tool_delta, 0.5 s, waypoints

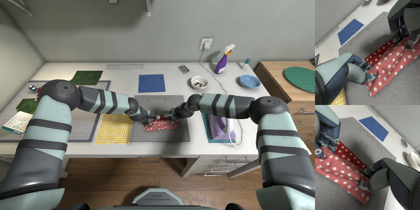R 77 664 402, -21 96 -21, -4 20 98, 15, tips 11 18 105, 18 45 106, 2 45 107, -11 39 103. L -41 664 386, 24 95 -20, 5 -21 -98, 6, tips 14 -25 105, 18 -52 108, 4 -36 104, -11 -38 102. Base. Head 0 52. Camera 815, 0 79 61, 100 0 0

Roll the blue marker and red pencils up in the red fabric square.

R500486503499501503486t503521495i498488495m501494497r500501500 L499511502499500503494t500485495i499518494m500501500r500500500 B500500500
